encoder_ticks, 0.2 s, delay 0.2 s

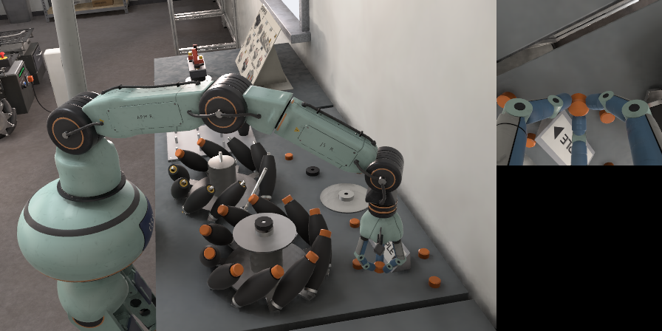R joints 22 69 44 2 62 -153, 639 -256 61, 1 0 -100, -65 76 0, 19, tips 0 -19 144, 15 9 144, -15 8 144. Torso joints 318. Base. Camera 325 -1177 895, 3 86 -51, 99 -8 -7
2293,2836,2550,2072,2756,308,19,0,-19,144,15,9,144,-15,8,144,318,0,0,2048

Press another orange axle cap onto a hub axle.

2225,2649,2830,2048,2641,367,5,0,-1,135,-6,-4,130,7,-4,129,318,0,0,2048
